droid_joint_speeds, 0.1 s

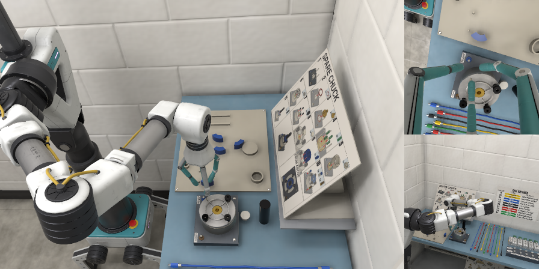R joints 107 54 -115 127 91 -75 85, 475 -207 104, 0 -1 -100, 97 -24 0, 35, tips 0 -24 199, 21 12 199, -20 12 200. Torso joints 410. Base. Camera 591 -821 1073, -10 64 -76, 99 5 -9

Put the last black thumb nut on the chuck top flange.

[-0.03, -0.28, -0.03, -0.02, -0.01, 0.11, -0.78, 0.80, 0.000, 0.000, 0.000, 0.000, 0.000, 0.000, 0.000, 0.000, 0.000, 0.004, 0.000, 0.000, 0.00]
